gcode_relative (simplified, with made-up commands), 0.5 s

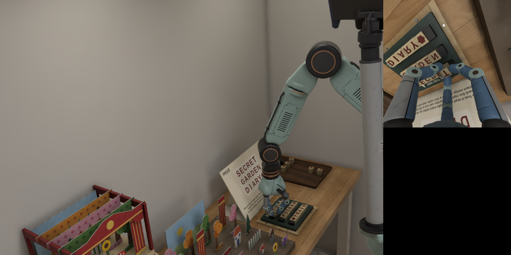R 273 315 44, 1 -4 -100, 54 84 -3, 17, tips 0 -18 147, 11 7 146, -15 10 147. Base. Camera -822 1017 943, 86 -33 -39, -40 -91 -10

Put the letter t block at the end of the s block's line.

G91 G1 X1.0 Y-1.4 Z-10.4 A0.0 B0.0 C0.0 S1.7
